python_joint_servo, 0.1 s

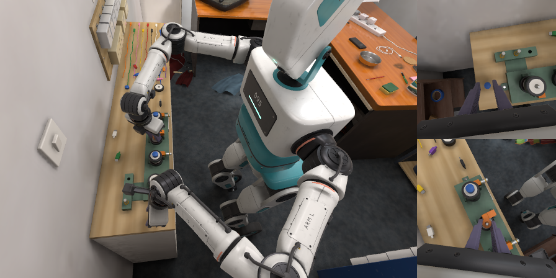R joints 95 20 -102 82 -81 95 13, 465 -131 874, -17 -19 -97, -74 67 0, 24. L joints 94 43 -102 104 78 -72 55, 519 182 869, 26 -4 -96, -14 -99 0, 35. Torso joints 328. Base. Camera 460 404 1617, -23 -53 -82, -96 26 10
right.servo_j([1.656, 0.351, -1.789, 1.429, -1.407, 1.654, 0.219])
right.gripper.move(0.024)
left.servo_j([1.646, 0.756, -1.774, 1.819, 1.366, -1.252, 0.967])
left.gripper.move(0.035)
torso.move(0.328)
base.move(0.000, 0.000, 0.000)

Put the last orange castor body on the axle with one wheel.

right.servo_j([1.653, 0.350, -1.790, 1.427, -1.410, 1.651, 0.219])
right.gripper.move(0.000)
left.servo_j([1.629, 0.754, -1.780, 1.820, 1.347, -1.239, 0.976])
